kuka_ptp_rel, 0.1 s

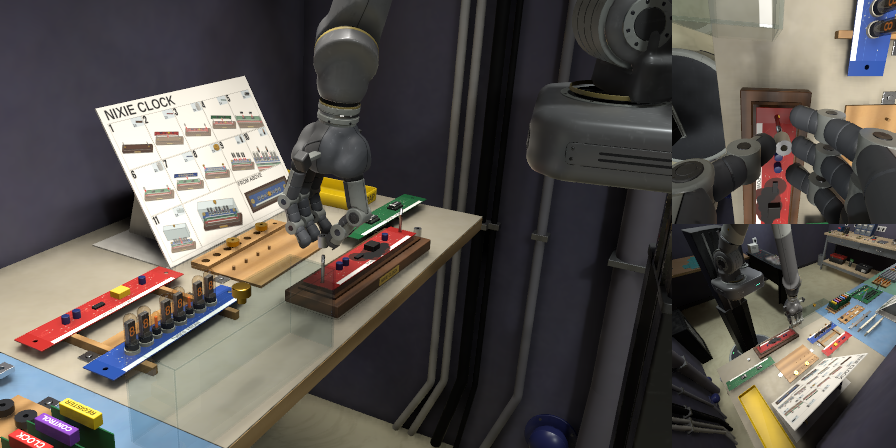R joints -21 30 -4 133 -7 13 33, 451 105 129, 10 -2 -99, 96 -25 11, 13, tips 0 -19 175, 30 14 177, 0 17 179, -30 13 177. Torso joints 891. Base. Camera 135 1078 541, 27 -89 -36, -95 -30 3

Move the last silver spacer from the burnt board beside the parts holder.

PTP_REL {A1 2.25, A2 1.70, A3 0.62, A4 -2.39, A5 -0.28, A6 0.74, A7 -1.78}
GRIP(0.0)
